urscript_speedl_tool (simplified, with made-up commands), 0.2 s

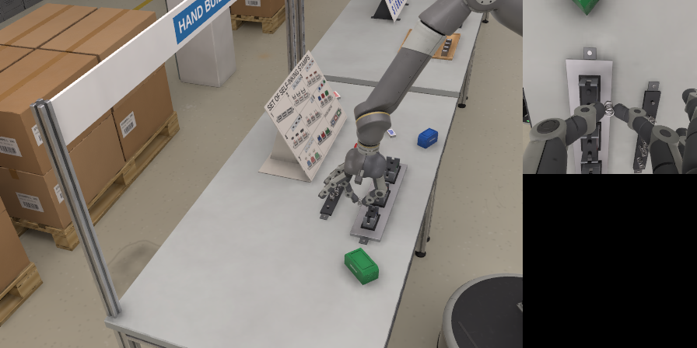R 210 1070 1268, -7 100 4, -91 -8 40, 10, tips 0 -19 176, 30 105 171, 0 14 178, -30 109 169. Base. Camera 2028, -4 60 80, 100 7 0

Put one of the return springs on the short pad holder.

speedl(in_tool([0.038, -0.116, -0.011, 0.01, -0.01, -0.02]), a=5)
rq_move(255)
set_thumb([0.000, 0.000, 0.000])
set_index([0.000, 0.000, 0.000])
set_middle([0.000, 0.000, 0.000])
set_ring([0.000, 0.000, 0.000])
set_base([0.000, 0.000, 0.00])
